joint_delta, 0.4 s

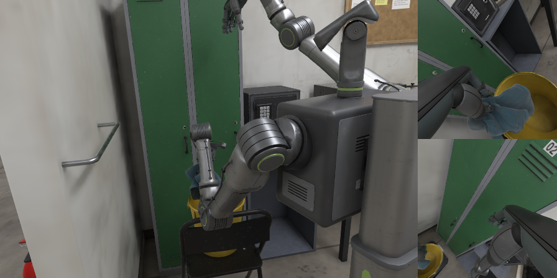R joints 125 15 30 15 -115 19, 708 -51 1508, 0 0 -100, 100 0 0, 114, tips 18 -13 147, 25 124 148, 5 125 149, -15 125 145, -33 123 122. L joints 35 5 115 21 -107 -24, 653 146 892, 18 10 -98, -71 70 -5, 3, tips 15 -42 148, 25 -61 150, 4 -64 151, -15 -58 145, -33 -60 130. Torso joints 656. Camera -438 673 1400, 86 -42 -29, -46 -89 -6

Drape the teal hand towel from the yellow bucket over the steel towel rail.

R500500501500500500500 L502500511496500510497t507462483i498523490m502516492r500500500l500499500
